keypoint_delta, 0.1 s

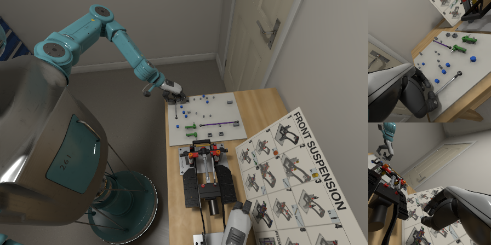R 127 587 79, 36 82 43, 32 -55 78, 12, tips 15 33 124, 21 60 125, 4 60 125. L -83 701 590, 0 100 0, -100 0 -7, 4, tips 17 -33 106, 18 -61 108, 6 -43 74. Base. Camera 732, -5 83 55, 100 6 0

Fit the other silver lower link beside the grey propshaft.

R500500500501498503499503496t500500499i500500500m500500500 L501506500495500499504500500t500500500i500501500m500500500 B500500500
